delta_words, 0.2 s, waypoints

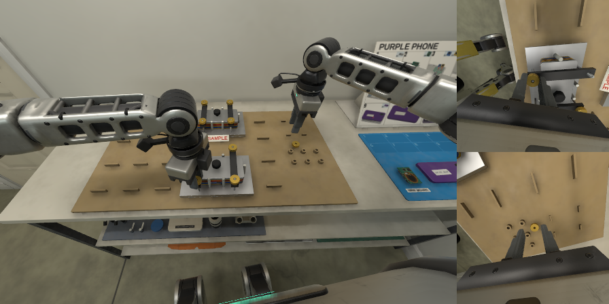R 212 366 422, 0 100 0, 8 0 100, 33. L -83 384 231, 0 100 0, 27 0 96, 23. Base. Head -10 50. Camera 473, 0 77 64, 100 0 0

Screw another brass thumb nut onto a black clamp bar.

R right 0 L right 0 cw 28 close 7 B500500500
